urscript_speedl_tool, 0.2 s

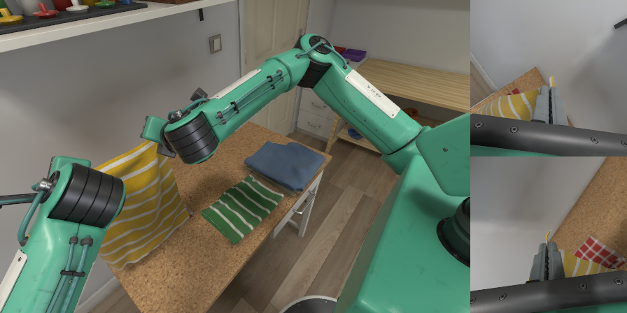R -201 322 460, -56 44 70, 77 59 24, 3. L -360 318 283, -76 45 46, 11 -61 78, 2. Base. Camera 1555, -3 66 75, 100 4 0

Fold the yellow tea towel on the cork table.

speedl(in_tool([0.029, 0.025, 0.081, -0.06, -0.05, 0.01]), a=5) # right
rq_move(254) # right
speedl(in_tool([-0.033, 0.036, 0.073, 0.04, -0.06, 0.03]), a=5) # left
rq_move(254) # left
set_base([0.000, 0.000, 0.00])
